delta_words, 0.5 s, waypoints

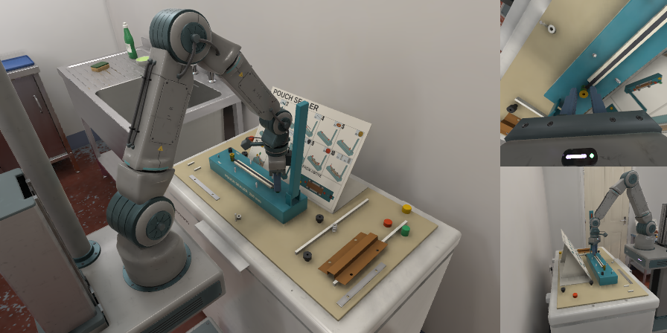R 42 669 835, 0 100 0, 3 0 100, 25. Base. Camera 764, -4 58 81, 100 6 0

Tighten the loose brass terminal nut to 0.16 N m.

R right 1 down 1 ccw 59 B500500500
